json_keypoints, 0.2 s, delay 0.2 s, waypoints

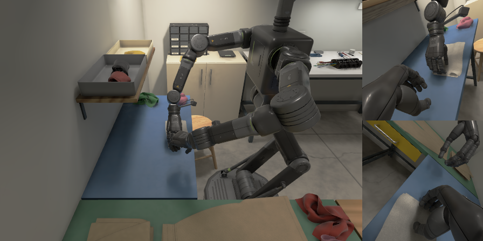R 440 124 818, -1 2 -100, -4 100 3, 37, tips 15 21 124, 21 73 125, 4 73 125, -13 73 122, -28 75 109. L 415 285 902, 0 -28 -96, -71 67 -20, 22, tips 15 -28 125, 21 -65 125, 4 -66 126, -13 -66 122, -28 -68 109. Base. Camera 430 1033 1538, -1 -84 -55, -100 1 0
{"right": {"points": [441.5, 120.7, 938.4, 441.6, 95.5, 817.8, 439.2, 152.0, 819.2], "thumb": [14.6, 21.3, 124.1], "index": [21.3, 73.0, 125.1], "middle": [4.0, 72.8, 125.0], "ring": [-12.8, 73.2, 121.7], "little": [-27.8, 75.3, 109.4]}, "left": {"points": [414.0, 319.2, 1017.0, 399.5, 299.7, 897.6, 429.6, 271.1, 906.1], "thumb": [15.0, -28.2, 124.5], "index": [21.0, -65.2, 125.3], "middle": [3.7, -65.8, 125.5], "ring": [-12.8, -66.0, 121.5], "little": [-28.0, -68.0, 109.1]}, "base": [0.0, 0.0, 0.000]}

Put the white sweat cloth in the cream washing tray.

{"right": {"points": [441.2, 120.8, 933.1, 441.5, 95.1, 812.4, 439.1, 152.4, 813.9], "thumb": [15.5, 20.2, 124.1], "index": [21.2, 73.0, 125.0], "middle": [4.0, 72.0, 124.9], "ring": [-12.7, 72.4, 121.6], "little": [-27.7, 74.6, 109.4]}, "left": {"points": [413.2, 319.6, 1017.1, 398.8, 299.8, 897.8, 428.5, 271.7, 906.2], "thumb": [15.2, -28.9, 124.7], "index": [21.0, -64.4, 125.3], "middle": [3.8, -65.0, 125.5], "ring": [-12.7, -65.1, 121.5], "little": [-27.9, -67.2, 109.1]}, "base": [0.4, 0.0, 0.000]}
